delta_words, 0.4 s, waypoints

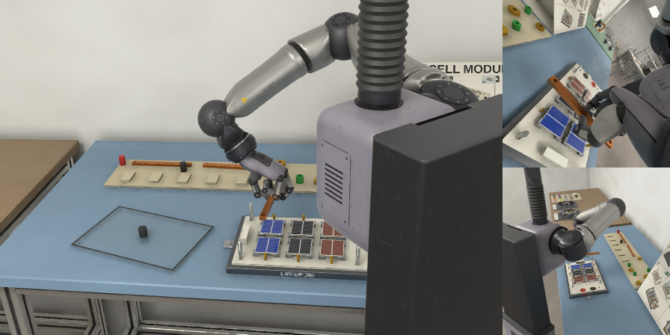R 13 599 1039, 1 100 0, 97 0 -26, 3, tips 15 28 90, 15 49 91, 5 38 53, -9 36 47. Base. Camera 694, -2 45 89, 100 5 0

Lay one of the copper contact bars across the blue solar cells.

R left 6 down 53 near 23 ccw 7 close 3t500503499i501496498m500499501r500500500 B500500500
